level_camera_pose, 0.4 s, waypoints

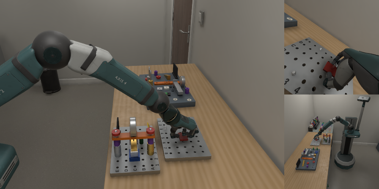R 152 570 709, -3 98 19, 100 2 6, 16, tips 18 25 107, 18 67 108, 6 45 63. Base. Camera 596, -1 46 89, 100 2 0
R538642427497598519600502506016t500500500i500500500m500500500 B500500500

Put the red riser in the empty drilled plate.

R538645427495598518600503506001t500505498i501494498 B499500500
